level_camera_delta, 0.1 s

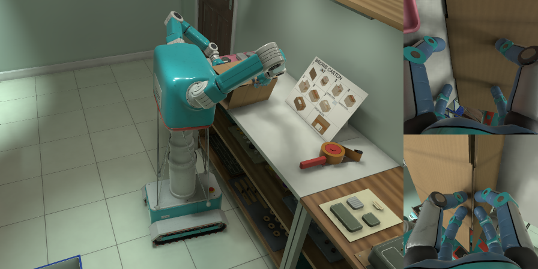R 314 930 1655, -29 73 62, -41 49 -77, 19, tips 0 -16 124, 17 0 124, 0 16 124, -16 0 124. L 160 1070 1949, 38 50 -78, 79 -61 -1, 88, tips 0 50 123, 51 0 123, 0 -51 123, -55 0 122. Base. Camera 1112, 1 61 79, 100 -2 0

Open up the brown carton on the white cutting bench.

R486490525501500500498t500500499i497500499m500498499r500500500 L502504495501499500499t500500500i499500500m500501500r507500502 B500500500
